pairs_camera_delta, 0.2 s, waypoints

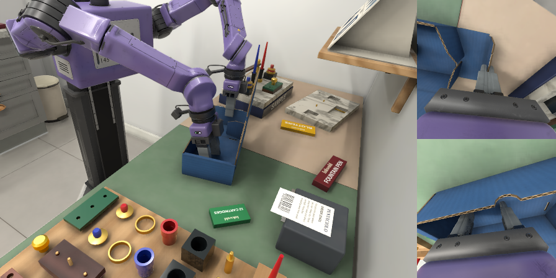R 9 52 718, 17 86 48, 34 -51 79, 59. L 74 -93 874, -6 86 51, 25 -49 84, 3. Base. Camera 466, 8 -82 -57

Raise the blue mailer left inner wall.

R: position x=+1 y=+11 z=+8 rotation rx=+0.2 ry=-0.3 rz=+0.4 grip=+1 | L: position x=-1 y=-1 z=-29 rotation rx=+4.1 ry=+1.1 rz=-0.9 grip=-3 | base forward=+0 left=+0 turn_left=+0.1
